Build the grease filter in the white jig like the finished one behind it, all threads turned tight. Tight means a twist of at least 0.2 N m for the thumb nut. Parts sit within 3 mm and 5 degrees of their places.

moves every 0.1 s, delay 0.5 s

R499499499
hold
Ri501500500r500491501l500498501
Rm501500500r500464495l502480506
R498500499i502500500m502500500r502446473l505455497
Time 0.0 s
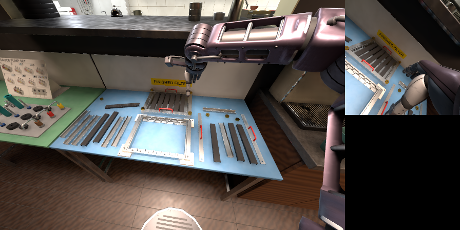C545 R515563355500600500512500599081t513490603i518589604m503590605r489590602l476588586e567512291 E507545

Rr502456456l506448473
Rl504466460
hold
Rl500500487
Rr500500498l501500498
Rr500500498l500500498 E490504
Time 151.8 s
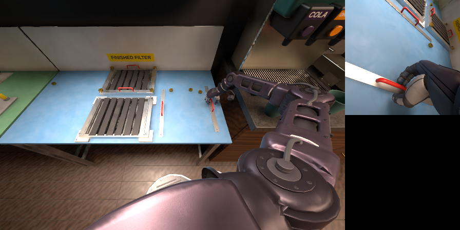C556 R560637367526597500408524530023t513521604i520557605m505556605r492534555l482533550e592564304 E480556

Rt500502501i500497501m500496501
Rt500503500
Rt500504500i500495500m500495500
Rt500505500i500494500m500494500
Ri500494499m500494499
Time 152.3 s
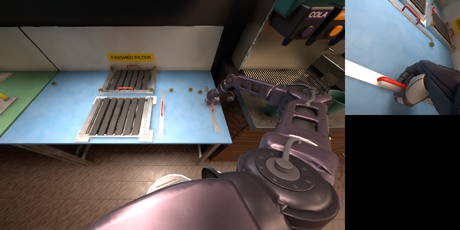C556 R560638367526597500408524530019t513524604i520555605m505555605r492534555l482533550e591565304 E480556

Rt500504500i500494500m500494500
Rt500504500i500494500m500494500
Rt500504500i500495500m500496500
Rt500504500
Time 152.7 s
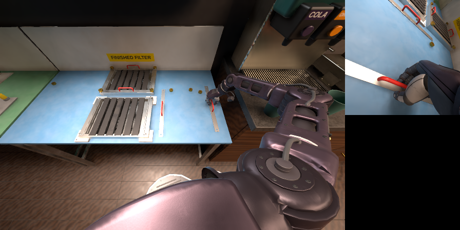C556 R560638367526597500408524530012t513526604i520551606m505551606r492534555l482533550e591565304 E480556

Rt500505500
Rt500504499i499496499m500498499
Rt502516493i497490496m499492495r500500499l500500499
Rt503523488i496486494m499488493r500500497l500500498
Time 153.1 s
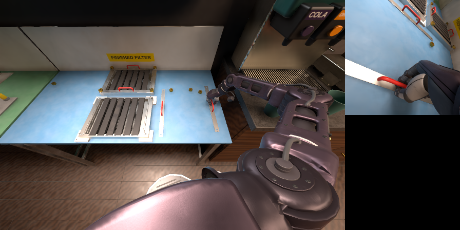C556 R560638367526597500408524530000t513531604i520545606m505543606r492534555l482533550e591565304 E480556

hold
Ri496487494l501500498
Rt502517492i497489495m500493496r500500498l501500498
R499494499t503520490i496487494m500492495r500500498
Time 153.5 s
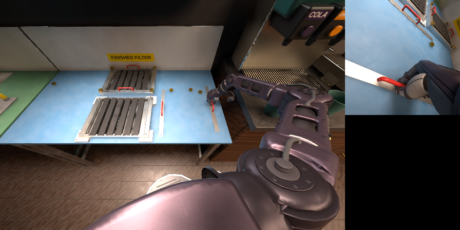C556 R560638367526597500408524530000t513534605i520543606m505542605r492534555l482533550e591565304 E480556

R499487499t504524487i494487494m499490494r500500498l500500498
R499478499t504526485i494487493m499489493r500500498l500500498
R499469499i496485493r500500498
R498465499t505530482i495483491m498488491r500500498l500501498
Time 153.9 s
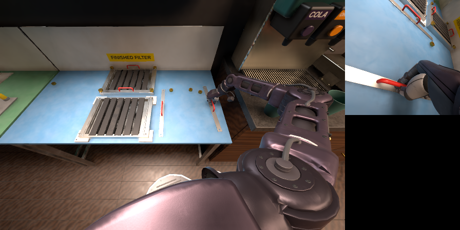C556 R560639367526597500408524530000t513537603i521540605m504538603r492534552l483533548e591565304 E480556

R499467499500500499500t505533479i493482490m498486490r499501498
R499476499t506536475i493480488m498485489
R499487499i493481489l500501499
Rm498484489r500501499
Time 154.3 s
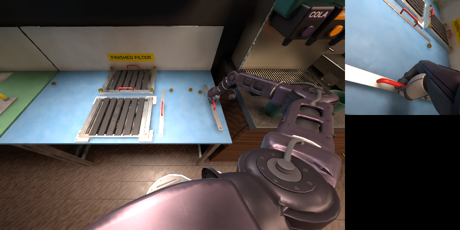C556 R560633367526597501408524530000t513536603i520540605m505537603r492534550l483533545e592563303 E480556

Ri493483490
Rr500501499
Rm498484488
Rt507536474 B500503499
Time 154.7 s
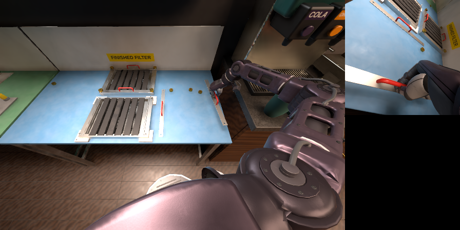C556 R560622367527596501408525530000t512537603i520539604m505537603r491535548l482534544e594559302 E480556

B500509496
B500517493
B500524491
B500530489
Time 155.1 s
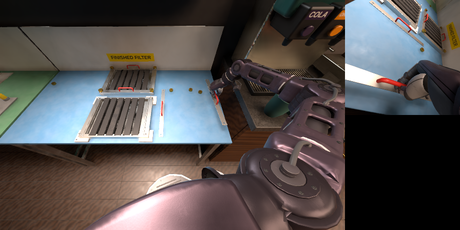C556 R560621367526596501408525530000t512537603i520539604m505537603r492536547l482535543e594559302 E480556

B500536487
B500541484
B500547482
B500553480
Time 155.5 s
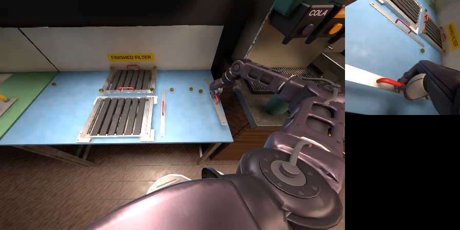C556 R559622366526596500408525530000t512537603i520539604m505537603r492536547l482535543e595559302 E480556

Ri493484491 B500557478
B500561476
Rt507537474 B501565475
Rm498483488 B501567474
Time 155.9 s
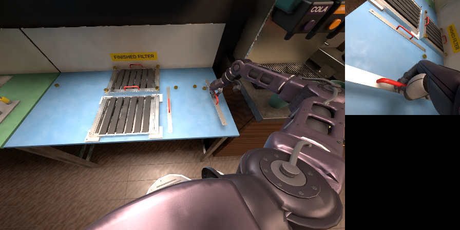C556 R560621367526596501408525530000t512537603i520539604m505537603r492536547l482535543e596559303 E480556

B501569473
Ri493483490 B501571473
B501572472
Rt507537473 B501572472
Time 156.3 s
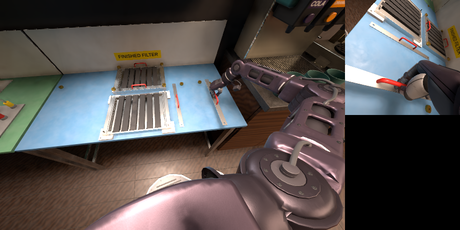C556 R560621367526596501408525530000t513537603i520539604m505537603r492536547l482535543e597559304 E480556

B501573472
Rm498483487 B501572473
B501570473
Ri493484491 B500568474
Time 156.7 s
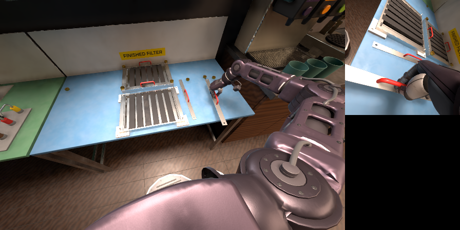C556 R560621367526596501408525530000t512537603i520539604m505537603r492536547l482535543e597559304 E480556

B500564475
B501562476
Ri493484491 B501558478
B500553480
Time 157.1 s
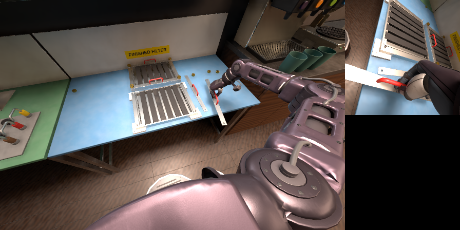C556 R560621367526596501408525530000t512537603i520539604m505537603r492536547l482535543e597559304 E480556

B500547482
B500543483
Rt507538473 B500536486
B500530488
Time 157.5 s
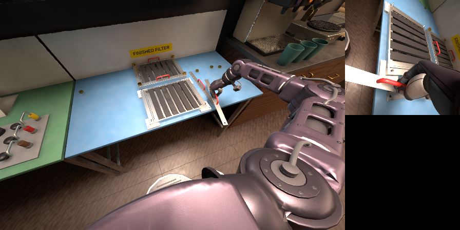C556 R560621367526596501408525530000t513537603i521539604m505537603r492536547l482535543e597559304 E480556

B500524491
B500517493
B500511496
hold
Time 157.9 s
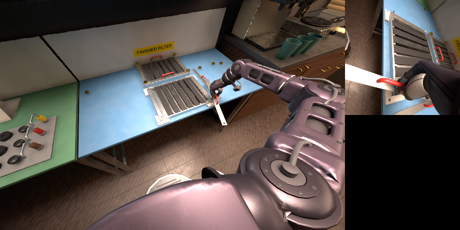C556 R560621367527596501408525530000t512537603i520539604m505537603r492536547l482535543e596559303 E480556

hold
hold
hold
hold
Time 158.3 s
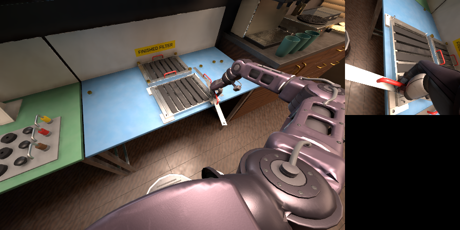C556 R561621367527596501408525530000t512537603i520539604m505537603r492536547l482535543e595559302 E480556

R491496498500508500500
R483496497501517500500
R477496496501523500500m497482486
R476497496501526500500t507538472
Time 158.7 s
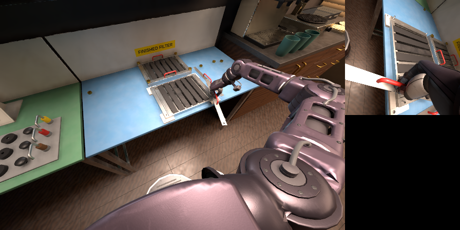C556 R560622367526596500408525530000t512537603i520539604m505537603r492536547l482535543e594559302 E480556

R475498496501527501500
R474499496501527501500
R475499496501527500500i494485491
R475499496501528500500
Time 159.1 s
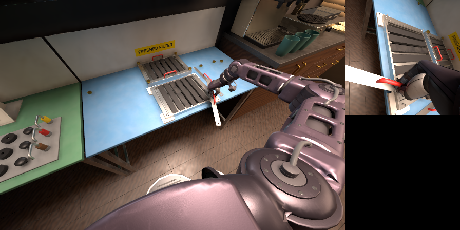C556 R556621366526596497414525544000t512537603i520539604m505537603r492536547l482535543e595559302 E480556

R475498497501527500500i494485492m497482486
R475498497501527501500
R475498496501527500500
R476500495501526500500
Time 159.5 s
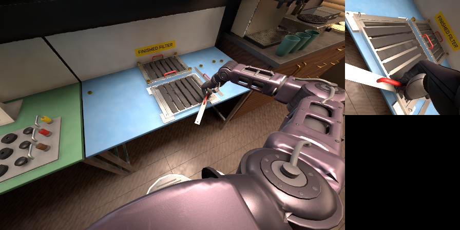C556 R546621365523597489436524573000t513537603i520539605m505537603r492536547l482535543e594559303 E480556

R480507496501522500500e484506513
R485513497501516500500
R491509498501509500500
R496503499
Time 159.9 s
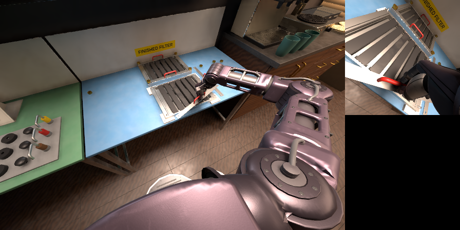C556 R536621363517597482467523592000t513537603i520540605m505537603r492536547l482535543e589562307 E480556

hold
hold
hold
hold
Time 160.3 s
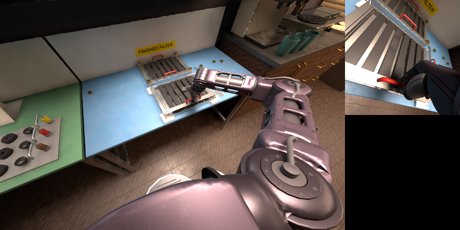C556 R529624362512597479494522597000t513537603i520540605m505537603r492536547l482535543e583565312 E480556

hold
R500498498
hold
hold
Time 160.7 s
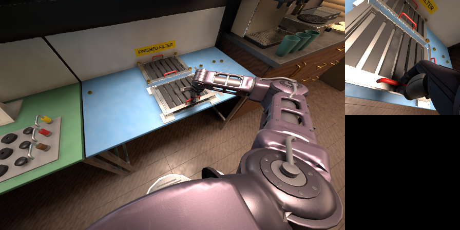C556 R529625362512597479495522598000t513537603i520540605m505537603r492536547l482535543e582565313 E480556

hold
R499499499
R499500499500500501500
R500501499
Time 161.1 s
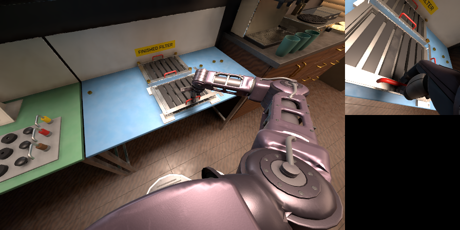C556 R529625362512597479495522598000t513537603i520540605m505537603r492536547l482535543e582565313 E480556

R500501499m497482485
R500501499500500501500
R499501499i494485492
hold
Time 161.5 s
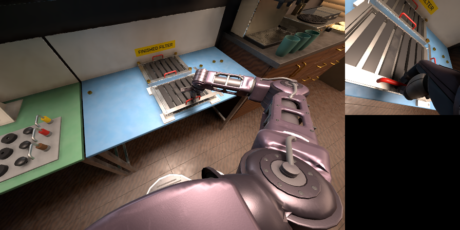C556 R529625362512597479495522598000t513537603i520540605m505537603r492536547l482535543e582565313 E480556

R499501499t507538471
hold
hold
R500498499
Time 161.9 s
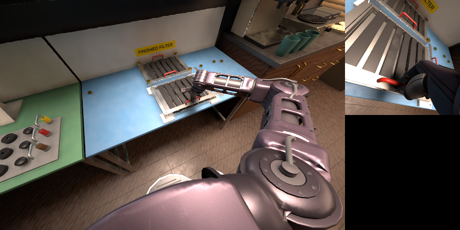C556 R529626362510597479495522597000t513537603i520540605m505537603r492536547l482535543e582566312 E480556

hold
hold
R499500499
R500501499500501500500m497481485
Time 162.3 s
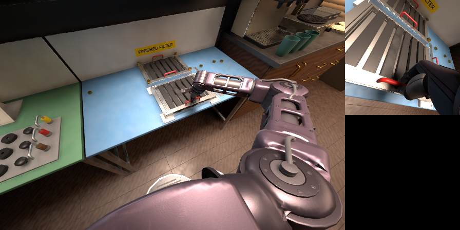C556 R529627362510597479495522597000t513537603i520539605m505537603r492536547l482535543e582566312 E480556

R500503499
R500504499
R499506499i494486493
R499506499
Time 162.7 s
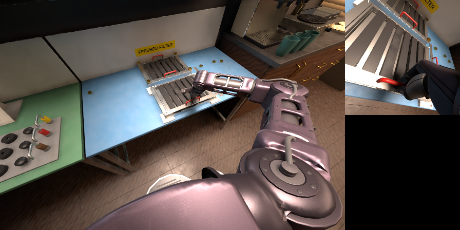C556 R529627362510597479495522597000t513537603i520539605m505537603r492536547l482535543e583566312 E480556

R499509499m498484489
R499511499t508539471
R500509498499500500500
Rt508539470i495490495
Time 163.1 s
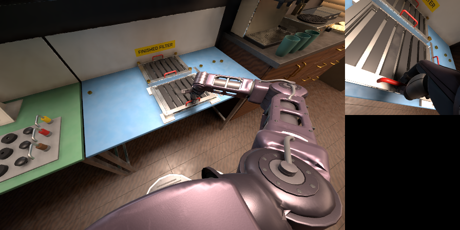C556 R529628362510597479495522597000t513537603i520539605m505537603r492536547l482535543e582567312 E480556

hold
hold
R500504498
R500500498499500500500
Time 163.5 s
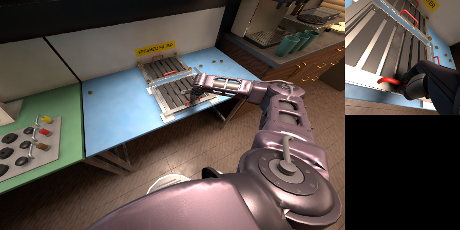C556 R529630363509597479495521598000t512537603i520537604m505537603r492536547l482535543e582568313 E480556

R499495499
R499489499
R499484499i494488494
R499482498
R499487498500499499500
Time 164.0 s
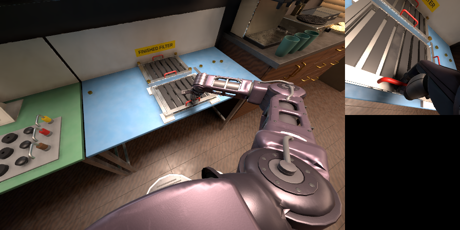C556 R529630363509597479495522598000t512537603i520537604m505537603r492536547l482535543e582568313 E480556

hold
hold
hold
R500500499501500499500
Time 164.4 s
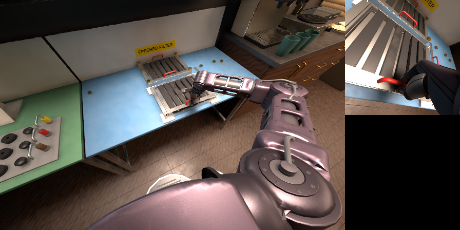C556 R529626362509597478495522597000t513537603i521538604m505537603r492536547l482535543e583566312 E480556

R499502498503500499500
R499504498504500498500
R499504498505500498500
R499504499504500498500
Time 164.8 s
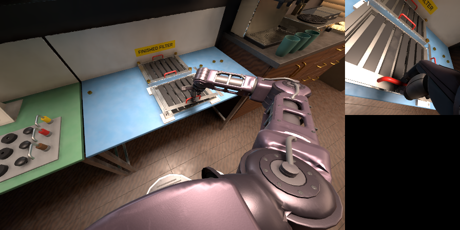C556 R529624362510597478495522597000t513537603i520539604m505537603r492536547l482535543e583565312 E480556

R500504499504500498500t508540469
R500504499504500498500
R500503498504499498500
R499501498
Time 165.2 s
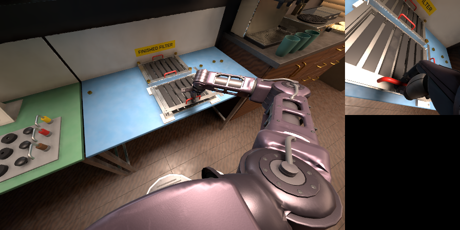C556 R529625362511598481495519598000t513537603i520539604m505537603r492536547l482535543e583566312 E480556

hold
R499499499501500500500
hold
hold
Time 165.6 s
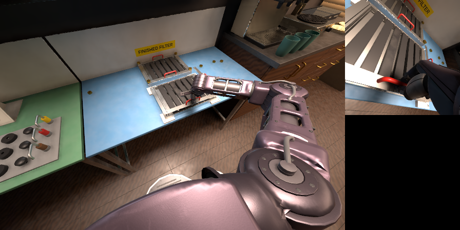C556 R529627362514598487495514599000t513537603i520539604m505537603r492536547l482535543e583567312 E480556

hold
hold
R500499500501501499500i494487493
hold
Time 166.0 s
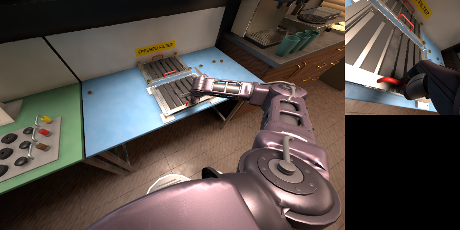C556 R529628362515598489495512599000t513537603i520539604m505537603r492536547l482535543e583568311 E480556

R499500499501501499500
R499500499502501500500
R499500499502501500500
R500501499
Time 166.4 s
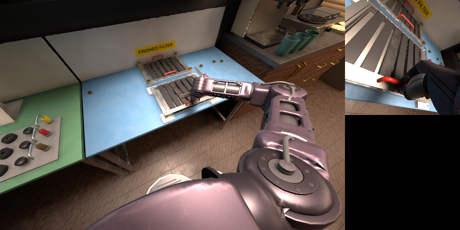C556 R529628362515598490495511599000t513537603i520539604m505537603r492536547l482535543e583568311 E480556

R499504499t508540468
R499506499
R499507499
R500508499i495488494
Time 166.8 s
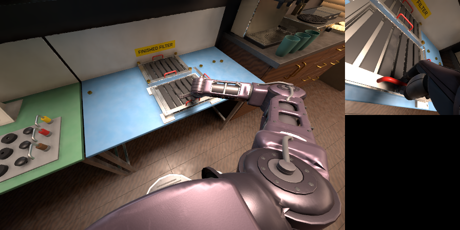C556 R529628362516598491496510599000t513537603i520538604m505537603r492536547l482535543e582568312 E480556

R499506499
R499504499i494487493
hold
R500499499
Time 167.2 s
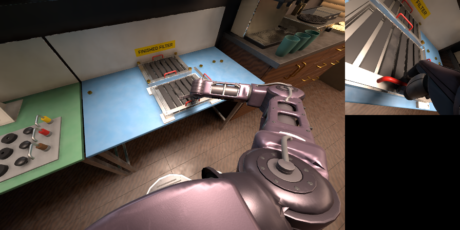C556 R529630362516598492497509600000t513537603i520538604m505537603r492536547l482535543e582569312 E480556

hold
Rt509540468i495488494
Rt504524487i497494497m499491494
Rt499500500i500499500m500499500
